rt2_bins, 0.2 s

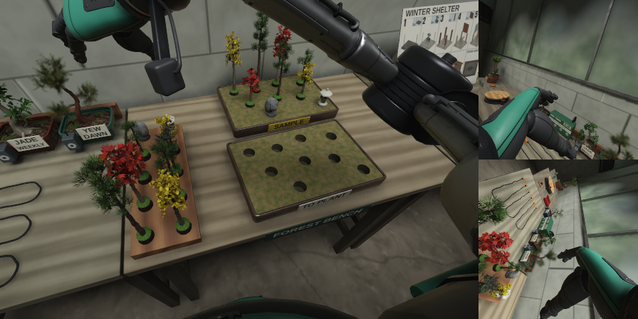R 473 42 1212, 66 -3 -75, 19 97 13, 96, tips 15 -12 123, 24 105 124, 6 106 125, -10 40 66, -21 39 60. L 286 496 1259, 86 -29 -43, -46 -79 -40, 96, tips 15 12 123, 21 -106 124, 4 -106 125, -13 -107 122, -28 -104 102. Base. Head -17 48. Camera 94 -23 1382, 60 -20 -78, -30 -95 1

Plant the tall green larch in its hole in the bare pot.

0 114 125 118 118 148 127 0 128 128 128 128 128 128 128 128 128 128 128 128 128 128 128 128 128 128 128 128 128 0 128 128 128 128 128 128 128 128 128 128 128 128 128 128 128 128 128 128 128 128
